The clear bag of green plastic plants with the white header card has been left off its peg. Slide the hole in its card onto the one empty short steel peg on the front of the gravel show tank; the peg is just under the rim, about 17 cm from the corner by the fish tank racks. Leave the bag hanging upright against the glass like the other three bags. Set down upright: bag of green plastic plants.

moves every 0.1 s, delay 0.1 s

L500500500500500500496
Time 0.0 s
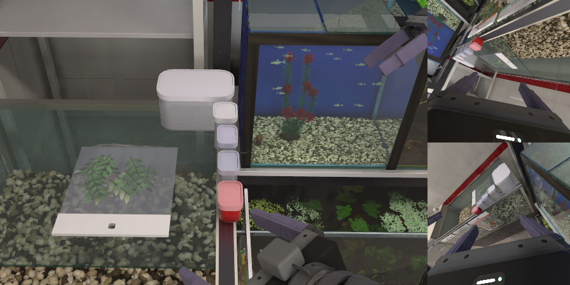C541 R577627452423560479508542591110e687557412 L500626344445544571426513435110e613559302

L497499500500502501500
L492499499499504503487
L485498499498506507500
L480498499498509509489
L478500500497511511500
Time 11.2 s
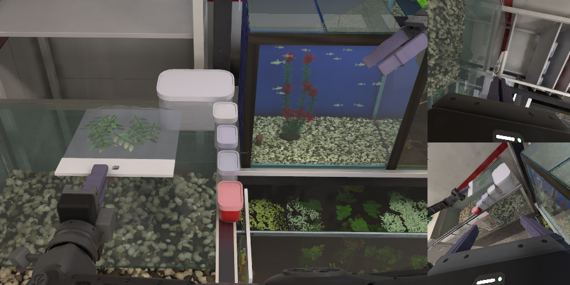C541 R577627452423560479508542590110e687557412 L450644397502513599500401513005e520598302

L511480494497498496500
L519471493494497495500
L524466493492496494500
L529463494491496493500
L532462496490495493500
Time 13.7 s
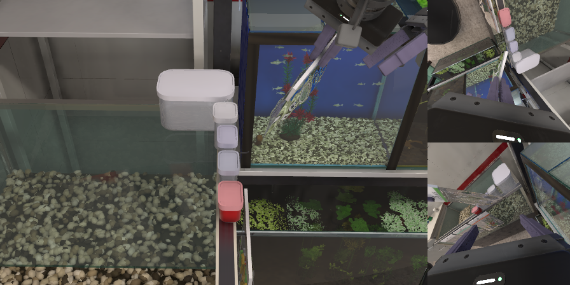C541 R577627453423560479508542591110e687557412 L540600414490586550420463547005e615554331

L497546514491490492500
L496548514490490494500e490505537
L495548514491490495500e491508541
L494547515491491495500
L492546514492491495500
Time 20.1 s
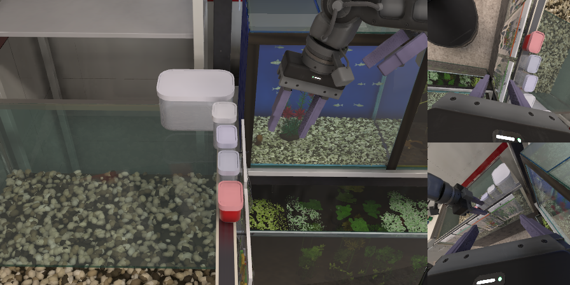C541 R577627453423560479508542590110e687557412 L533646427475597500403475502050e617573375

hold
hold
hold
hold
hold
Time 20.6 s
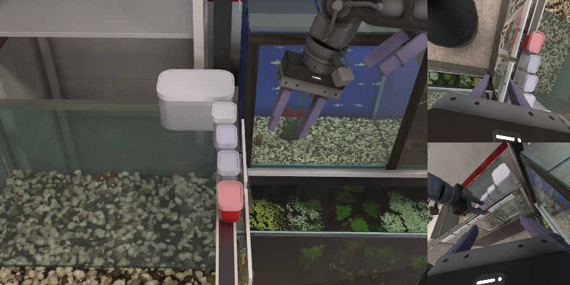C541 R577627453423560479508542590110e687557412 L533646427475597500403475502050e617573375

hold
hold
hold
hold
hold
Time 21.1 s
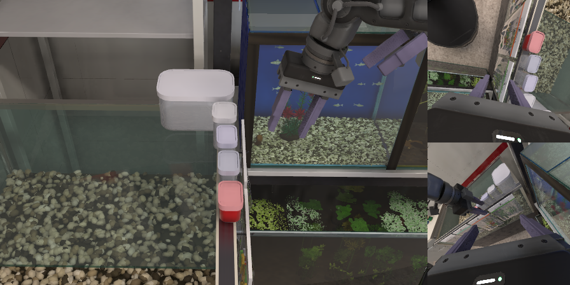C541 R577627453423560479508542590110e687557412 L533646427475597500403475502050e617573375

hold
hold
hold
hold
hold
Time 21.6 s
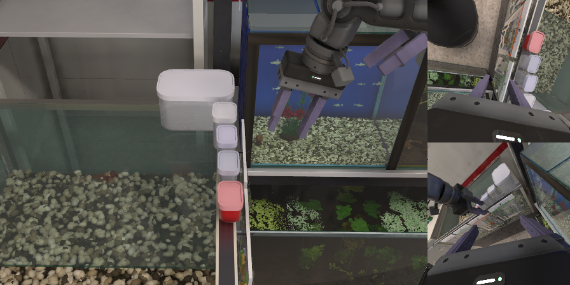C541 R577627453423560479508542590110e687557412 L533646427475597500403475502050e617573375

hold
hold
hold
hold
hold
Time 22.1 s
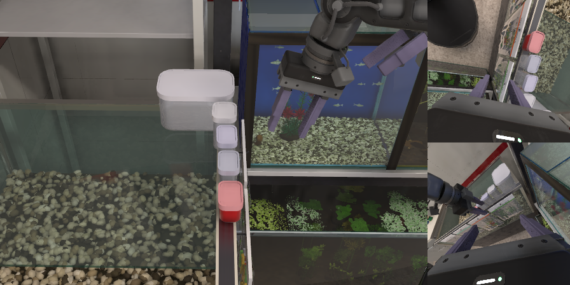C541 R577627453423560479508542590110e687557412 L533646427475597500403475502050e617573375

done
